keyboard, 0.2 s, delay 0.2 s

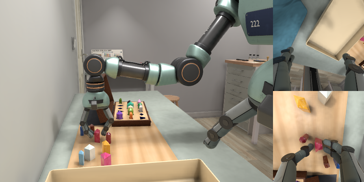R -137 304 724, 0 100 0, -99 0 -15, 25, tips 0 -22 145, 12 21 147, -12 21 146. L 161 159 254, -4 97 26, -64 -22 74, 126, tips 0 75 145, 12 -74 147, -12 -74 147. Base. Camera 348, 0 21 98, 100 0 0

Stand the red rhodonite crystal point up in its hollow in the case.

R> x15 thumb 0 3 0 index 0 -4 0 middle 0 -3 0
